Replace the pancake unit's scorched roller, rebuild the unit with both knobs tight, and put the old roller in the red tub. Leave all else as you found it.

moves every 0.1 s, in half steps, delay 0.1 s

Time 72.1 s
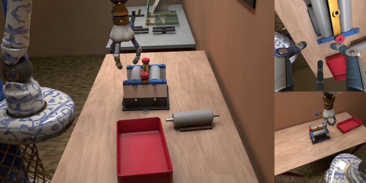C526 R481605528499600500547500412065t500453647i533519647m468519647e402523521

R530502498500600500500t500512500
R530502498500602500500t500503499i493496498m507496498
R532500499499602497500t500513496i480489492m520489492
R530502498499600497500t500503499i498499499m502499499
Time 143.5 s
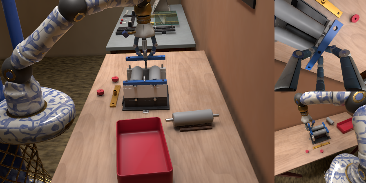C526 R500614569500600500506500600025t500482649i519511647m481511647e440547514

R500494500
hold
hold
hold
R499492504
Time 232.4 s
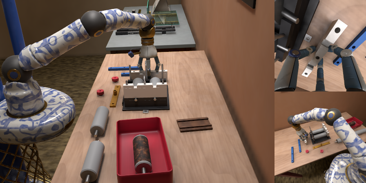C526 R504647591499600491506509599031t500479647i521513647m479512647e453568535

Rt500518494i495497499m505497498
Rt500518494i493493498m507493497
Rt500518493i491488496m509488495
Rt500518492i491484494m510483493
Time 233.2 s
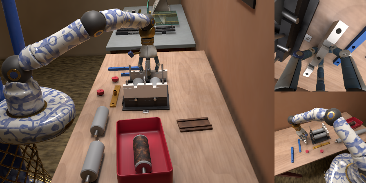C526 R504647591499600492506509599026t500483649i520513648m480513647e453568535

R501490498
R501476498
R500450500
R498428499
R497408493
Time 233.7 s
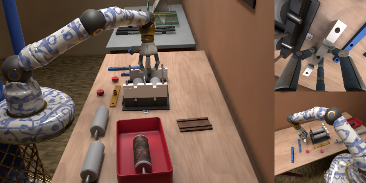C526 R504640591499600492506508599021t500481650i516510646m484511646e451564535

R497398483e483468493
R496396473e481464485
R492402461e478460479
R490416443e475456462
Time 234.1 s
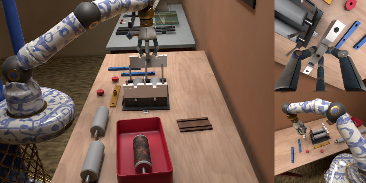C526 R503622588500600492506508599021t500481650i515510646m485510646e448558533

R487436432e475458450
R489456433
R489470440497500501500
R493488457
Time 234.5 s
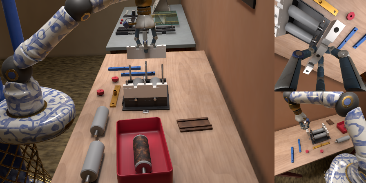C526 R501607574500600492506508599021t500481650i515510646m485510646e441548522

R494502472
R499506487
R499504497
R500502500
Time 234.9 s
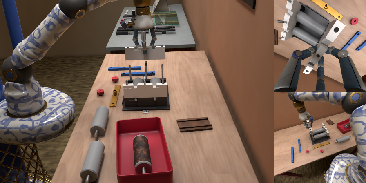C526 R500607568500600491506509599021t500481650i515510646m485510646e440547519

hold
hold
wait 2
R499502502504500498500
R499508504505502496500
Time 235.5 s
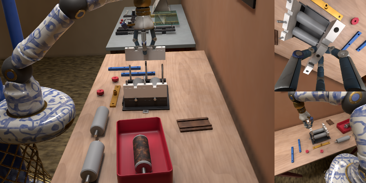C526 R500608568500600491506509599021t500481650i515510646m485510646e440546519

R499510502504502498500
R499510502
R500508500
R500506500
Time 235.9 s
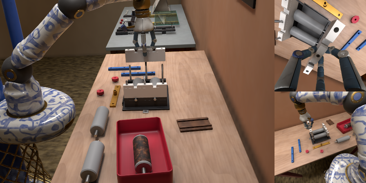C526 R500610569501600493507507600021t500481650i515510646m485510646e440546518

hold
hold
hold
R498506499
R500516500
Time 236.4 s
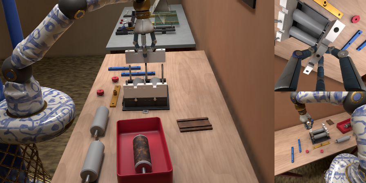C526 R500611569501600493507507600021t500481650i515510646m485510646e440547517

R500524500
R500530500
R500542500
R500554500
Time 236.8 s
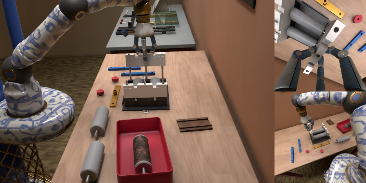C526 R500617569501600493507507600021t500481650i515510646m485510646e441548517

R500558500e514518490
R498556499e514520490
R500544500
R500530500
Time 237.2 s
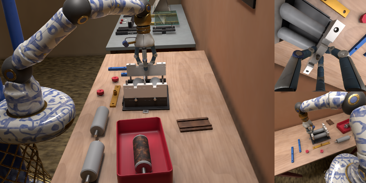C526 R500629569501600493507507600021t500481650i515510646m485510646e444552516

R500516500
R500506500
hold
R500502500
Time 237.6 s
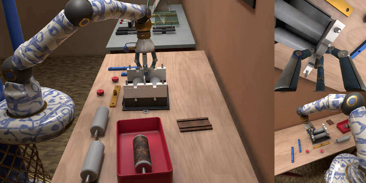C526 R500632569501600493507507600020t500481650i515510646m485510646e445552516

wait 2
Rt500512495i502500500m498500500
Rt500501500i499500500m501500500
Rt500499500i501500500m499500500
Rt500498500i502499500m498499500
Rt500498499i503500500m497500500
R498498499t500498499i503501500m497500500
R498488499t500490498i510504501m490503501
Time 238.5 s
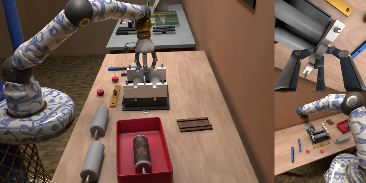C526 R500633569501600493507507600025t500478650i516512646m484512646e444552516

R500474500t500488498i514506501m485506501
R500448500t500487498i516507500m483508500
R500426500t500487499i516508500m484509500
R498416496t500486499i516509500m484509500
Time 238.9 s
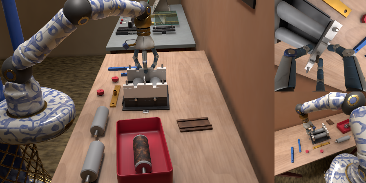C526 R500625569501600493507507600056t500464647i531518647m468518646e442549516

R495418489501502498500t500489499
R489434466501512498500i505503500m494503500
R479454441501520498500t500497500i500500499m499500500e463466461
R474476416500528500500i499499500m501499500
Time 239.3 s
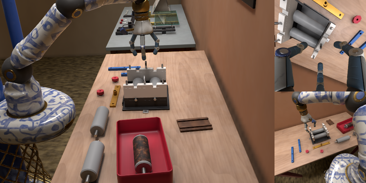C526 R498610564502600494513506599084t500452646i543525647m456525647e435542512

R469492401503534499500
R466504396503536499500
R464512395501536498500
R466518396500536500500e437472461
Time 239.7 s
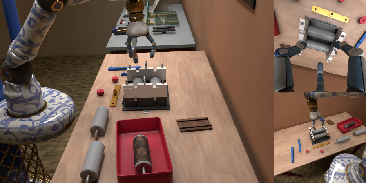C526 R492609544502600495536504593083t500451647i543524647m457525647e421534502

R467520394502536501500
R466520396502534501500
R467520397500534500500
R466522399500534500500
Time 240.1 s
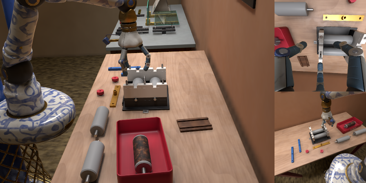C526 R484613522501600496559503581083t500451647i543524647m457525647e409529496

R466522399503534499500
R467522397503534499500e461492484
R466522399500534500500e469496482
R466524399500534500500
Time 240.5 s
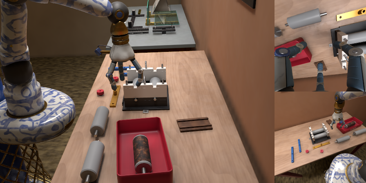C526 R477618501501600498577501564083t500451647i543524647m457525647e400527493

R468522400500534500500
R468522400500534500500
R468524400500534500500
R467524401500534500500
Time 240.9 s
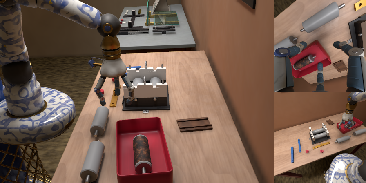C526 R471623480501600498590500543083t500451647i543524647m457525647e396527489

R467524401500534500500
R468526403500532500500e489516462
R468528403500532500500e490520457
R469528405500532500500e493520460
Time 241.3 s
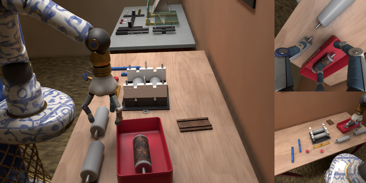C526 R464628459500600499598500520083t500451647i543524647m457525647e393531481

R470528411500532500500e495520461
R476526424500526500500
R481526442500520500500
R486522462500512500500
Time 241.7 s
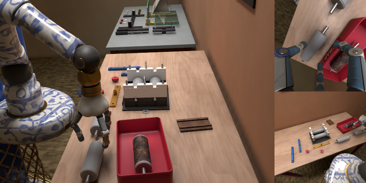C526 R458634442500600500600500499083t500451647i543524647m457525647e393535474

R491516477498508499500
R496510488
hold
hold
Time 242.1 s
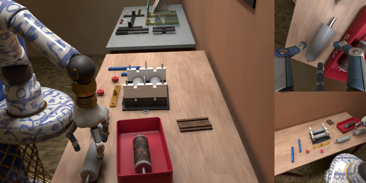C526 R456637437501600500600499494083t500451647i543524647m457525647e393536472

hold
hold
R502510501
R502524501
R502542501
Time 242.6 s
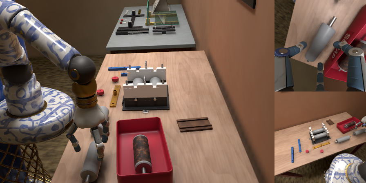C526 R457639437501600500600499494083t500451647i543524647m457525647e394537471

R501552498
R501546498
R500532500
R499516502500500500500
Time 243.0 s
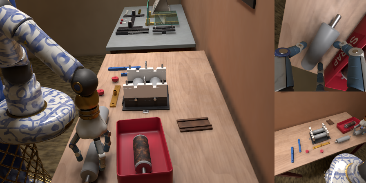C526 R457648437500600500600500494083t500451647i543524647m457525647e396541468

hold
hold
hold
Rt500518501i490494500m511494500
Rt500517501
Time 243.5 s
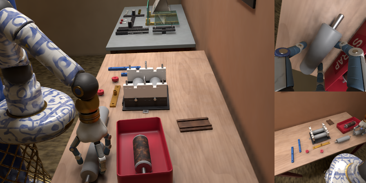C526 R457649437500600500600500494082t500451647i542524647m457525647e396541467

Rt500517500
Rt500519498i491494499m508495500
Rt500520496i487491497m512491498
Ri486488497m513487497
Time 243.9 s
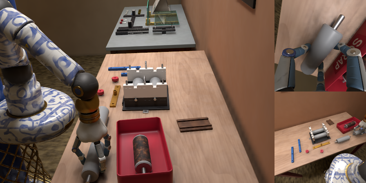C526 R457649437500600500600500494066t500465649i537524647m463525648e396541467

Rt500516496i487486496m512484496
Ri487486497m511484497
Ri488486497
hold
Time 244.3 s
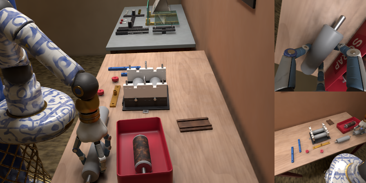C526 R457649437500600500600500494065t500464649i536524647m464523647e396541467

hold
R500488500
R502472501
R505446511
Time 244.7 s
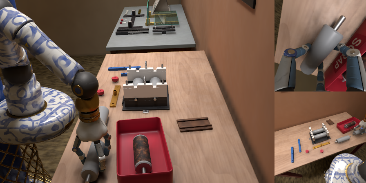C526 R457647438500600500600500494065t500464649i535524647m463523648e396540468

R512424525
R521418548
R533422567e499470545
R540432584
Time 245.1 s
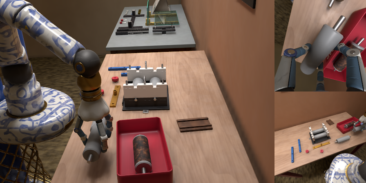C526 R461631447501600500600499494062t500464649i533523647m465521647e394533478

R543442591
R546452595
R546458597
R548464598
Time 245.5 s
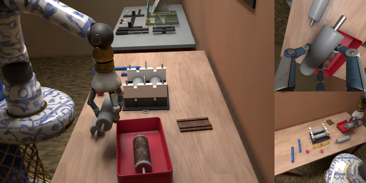C526 R471620466500600499600500494061t500464649i533523647m465521647e397529487

R549468600
R549472600e527502518
R548472601
R548474601
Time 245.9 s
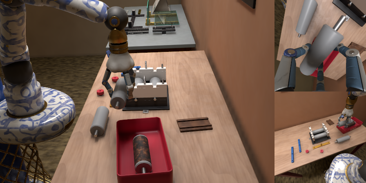C526 R481614487500600499600500494061t500464649i533523647m465521647e403528492

R550478602
R550480602
R550480602
R549482604
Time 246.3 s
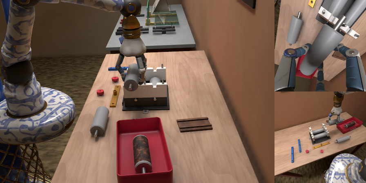C526 R492610509500600499600500494061t500464649i533523647m465521647e413531497

R549484604
R550488602e562530526
R548496601e564534530
R546510597e564538537
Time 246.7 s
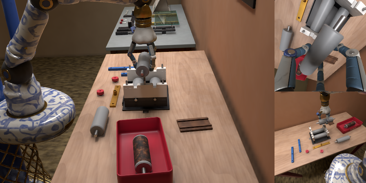C526 R502608530499600499600501494061t500464649i533523647m465521647e426537503

R543524591
R535540571
R522550546
R509544523
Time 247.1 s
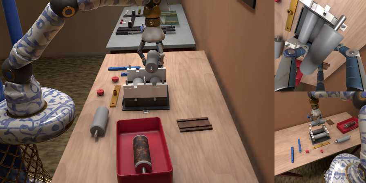C526 R509615546499600499600501494061t500464649i533523647m465521647e437545510

R503532509
R502518501
R501508498
hold
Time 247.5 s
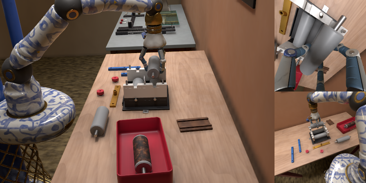C526 R510620547500600499600500494061t500464649i533523647m465521647e438546511

hold
hold
R501510498498498499500
R503522499497496501500
R503536499
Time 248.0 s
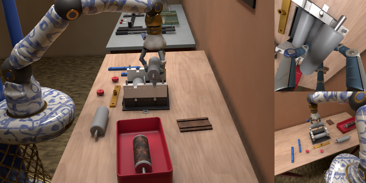C526 R510623547500600499600500495061t500464649i533523647m465521647e439546511

R501544498
R498538499
R497528501
R499518502
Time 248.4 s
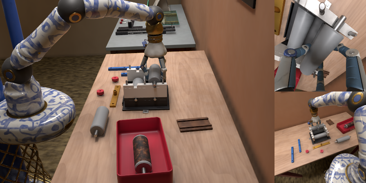C526 R510631547500600498600500496061t500464649i533523647m465521647e441549510

R500508500
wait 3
Rt500509498i495494499m505494499
Rt500501500i499500500m501500500
Rt500499500i501500500m499500500
Rt500499500i502500500m498500500
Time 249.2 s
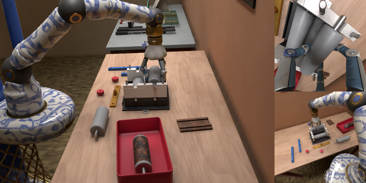C526 R510632547500600498600500496062t500463649i533523647m465522647e441549510

Rt500498500i502500500m498500500
R500498500t500498499i503501500m497501500
R500486500t500491498i508503500m492503500
R500472500t500487498i512504500m489505500
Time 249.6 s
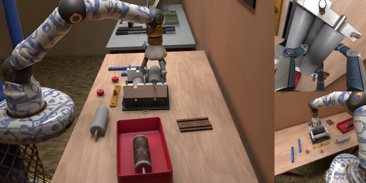C526 R510632547500600498600500496068t500460649i536524647m463523647e441549510

R500448500t500491498m491504499e491488499
R497428498m496502499e486484500
R488424490t500500499i501499499m501499499e476476496
R475434476t500501500i499498500m503498500e464468489
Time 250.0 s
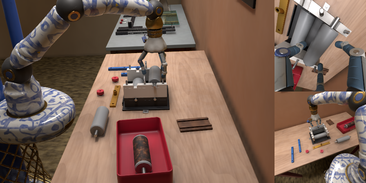C526 R510620546500600498600500496089t500450647i546528647m454527647e437545510

R453454455i497498500m503498500e445454474
R432474436i497498500e426446463
R420492426e413446464
R417504422500502500500e411450472
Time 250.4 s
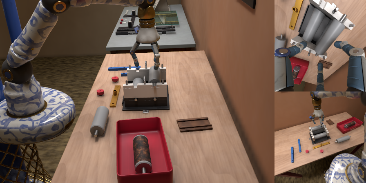C526 R499611536501600498600499496084t500451647i544525647m457525647e423534504

R417512422
R416516421
R417522422501500503500
R418524425
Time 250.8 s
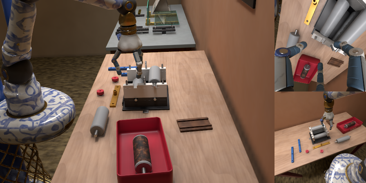C526 R482614520501600499600499495083t500451647i543525647m457525647e404525503

R421530427501502503500
R423536428
R430544432
R435552438
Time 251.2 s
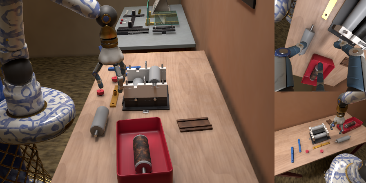C526 R465621504501600499600499494083t500451647i543525647m457525647e392521509

R450558453502500501500
R464560467
R480548482
R493534493
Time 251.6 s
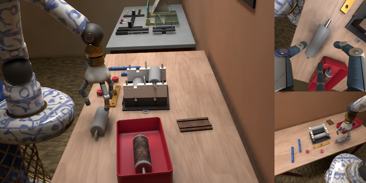C526 R456632496500600501600500494083t500451647i543525647m457525647e391521507

R498520499
R500510500
hold
hold
